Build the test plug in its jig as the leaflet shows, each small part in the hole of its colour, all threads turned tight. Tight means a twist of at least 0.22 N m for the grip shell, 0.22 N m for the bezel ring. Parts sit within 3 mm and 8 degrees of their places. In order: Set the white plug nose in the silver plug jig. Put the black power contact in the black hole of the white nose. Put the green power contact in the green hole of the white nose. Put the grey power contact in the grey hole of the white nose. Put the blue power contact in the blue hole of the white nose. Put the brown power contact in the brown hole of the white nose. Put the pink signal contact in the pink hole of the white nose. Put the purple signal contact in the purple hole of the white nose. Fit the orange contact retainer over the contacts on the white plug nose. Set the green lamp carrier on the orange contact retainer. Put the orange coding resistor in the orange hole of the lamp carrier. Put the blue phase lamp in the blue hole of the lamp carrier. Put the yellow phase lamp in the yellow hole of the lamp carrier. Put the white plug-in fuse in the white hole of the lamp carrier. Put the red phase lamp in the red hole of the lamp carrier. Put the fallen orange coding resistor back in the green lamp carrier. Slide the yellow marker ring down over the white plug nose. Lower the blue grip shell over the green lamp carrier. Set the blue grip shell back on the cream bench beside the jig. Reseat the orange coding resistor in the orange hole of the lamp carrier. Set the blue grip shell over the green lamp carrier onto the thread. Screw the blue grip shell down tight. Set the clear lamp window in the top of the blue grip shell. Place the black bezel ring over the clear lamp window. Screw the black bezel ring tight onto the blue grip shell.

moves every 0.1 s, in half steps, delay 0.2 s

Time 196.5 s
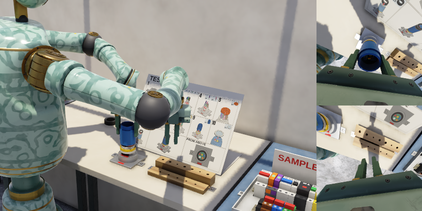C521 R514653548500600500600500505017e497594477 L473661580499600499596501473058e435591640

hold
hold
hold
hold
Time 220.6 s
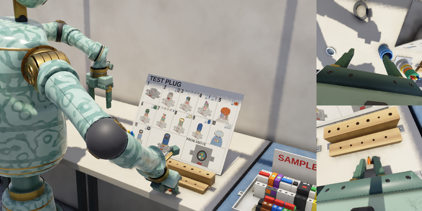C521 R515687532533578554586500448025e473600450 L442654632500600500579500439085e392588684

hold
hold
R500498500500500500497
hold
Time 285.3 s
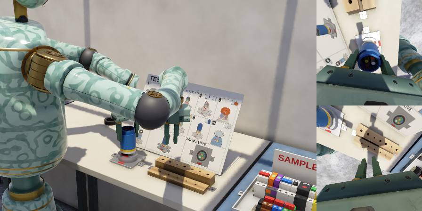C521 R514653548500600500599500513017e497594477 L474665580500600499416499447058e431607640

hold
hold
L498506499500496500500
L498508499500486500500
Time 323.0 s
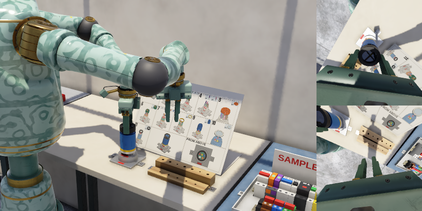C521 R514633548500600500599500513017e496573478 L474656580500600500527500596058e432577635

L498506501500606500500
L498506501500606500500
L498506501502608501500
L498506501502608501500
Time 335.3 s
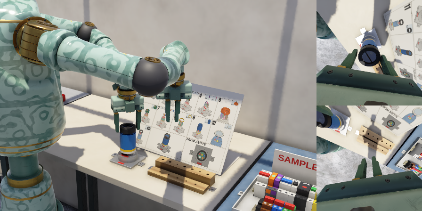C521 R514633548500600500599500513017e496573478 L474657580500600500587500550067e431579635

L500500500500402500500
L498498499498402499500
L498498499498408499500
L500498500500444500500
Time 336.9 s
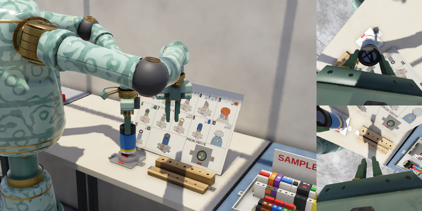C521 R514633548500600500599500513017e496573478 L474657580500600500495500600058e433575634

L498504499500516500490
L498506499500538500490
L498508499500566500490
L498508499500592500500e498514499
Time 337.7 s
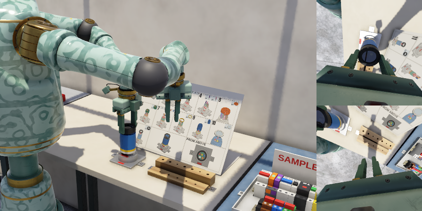C521 R514633548500600500599500513017e496573478 L474657580500600499574501568057e432578635

L499508502500606500500
L499508502502606501500
L498508501502606501500
L498508501500606500500
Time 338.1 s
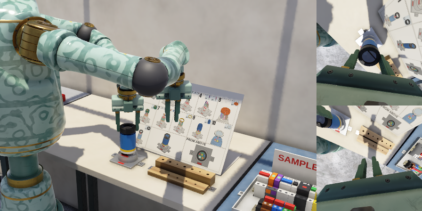C521 R514633548500600500599500513017e496573478 L474657580500600499600500494057e430582635

L499508502500604500500
L498508501502604501500
L498508501500604500500
L499508502500608500500
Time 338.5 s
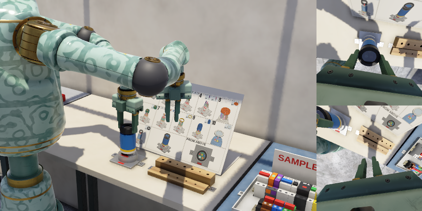C521 R514633548500600500599500513017e496573478 L474657580500600499566500425057e429585636

L498508499500608500500
L498508499500606500500
L498508499500604500500
L498508499500602500500
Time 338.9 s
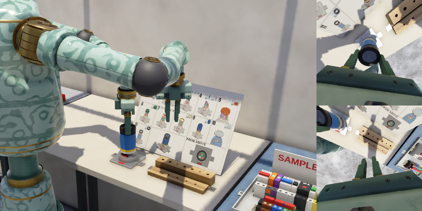C521 R514633548500600500599500513017e496573478 L474657580500600499491499400057e428588635

L498508501500578500500
L498508501500552500500
L498508499500536500500
L498508499500528500500
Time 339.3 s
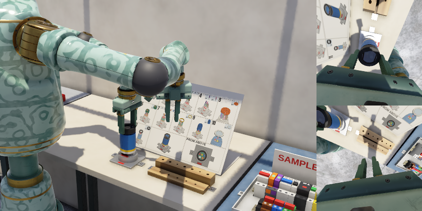C521 R514633548500600500599500513017e496573478 L474657580500600499437499422057e427590635

L498508499500518500500
hold
hold
L498508499500512500500
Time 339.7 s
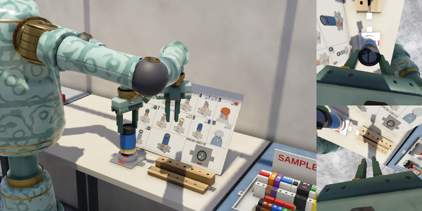C521 R514633548500600500599500513017e496573478 L474657580500600499428499431057e427591635

L498508499500520500500
L498508499500516500500
hold
hold
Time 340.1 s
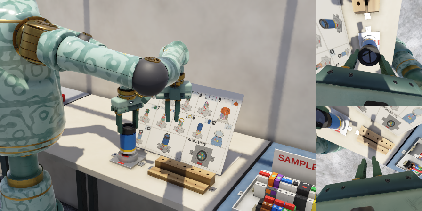C521 R514633548500600500599500513017e496573478 L474657580500600499423500437057e427591635

L498508499500494500500
L498508499500486500500
L498512499500488500500
L498514499
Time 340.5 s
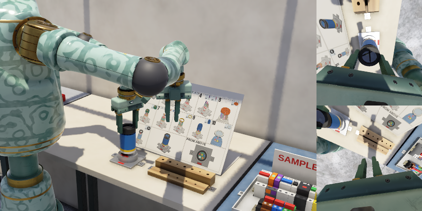C521 R514633548500600500599500513017e496573478 L474657580500600499425499433057e427591635

hold
L499516502500498500516
hold
L500508500
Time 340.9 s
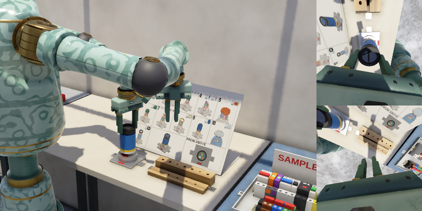C521 R514633548500600500599500513017e496573478 L474658580500600500427499432071e427591635

hold
hold
hold
hold
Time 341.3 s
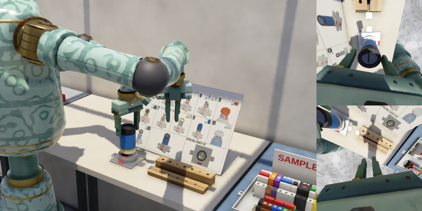C521 R514633548500600500599500513017e496573478 L474659580500600499427499431073e427592635

L500480500
L497460503
L484452524500494500500
L468452549500484500500
L456466574500478500500e470466583
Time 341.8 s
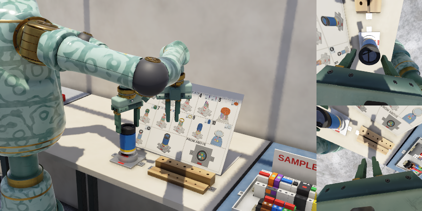C521 R514633548500600500599500513017e496573478 L473653581500600499428500431073e427588639

L448482589499474502500
L442488593499472502500
L442490593501472502500
L442490595502472501500
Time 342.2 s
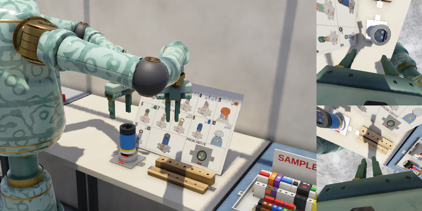C521 R514633548500600500599500513017e496573478 L463647598500600499441499419073e418582658

L442490595502472501500
L442490593501474502500
L446490588501474502500
L456492570499478502500
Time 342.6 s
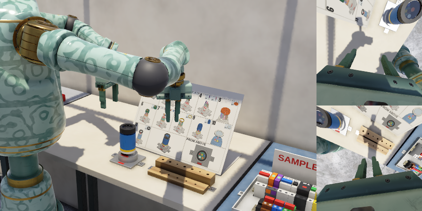C521 R514633548500600500599500513017e496573478 L450645618500600500459500409073e401578675

L468496549500486500500
L484498526502492501500
hold
hold
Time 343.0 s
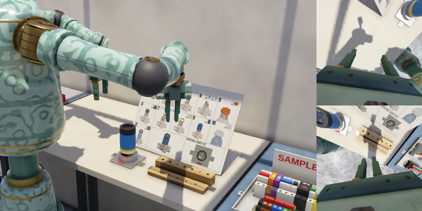C521 R514633548500600500599500513017e496573478 L442643632500600500472500404073e389576681

hold
hold
hold
hold
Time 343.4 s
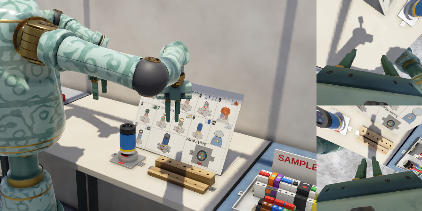C521 R514633548500600500599500513017e496573478 L442643632500600500472500404073e389576681

hold
hold
hold
hold
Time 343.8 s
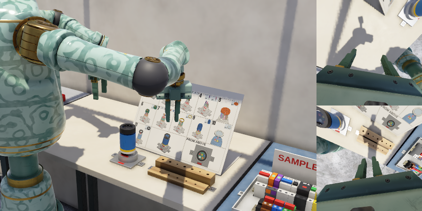C521 R514633548500600500599500513017e496573478 L442643632500600500472500404073e390576681

hold
hold
hold
hold
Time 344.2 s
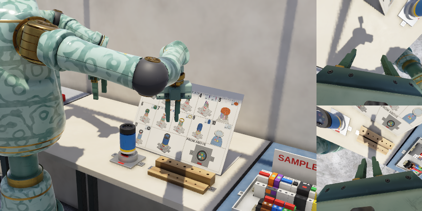C521 R514633548500600500599500513017e496573478 L442643632500600500472500404073e390576681

done
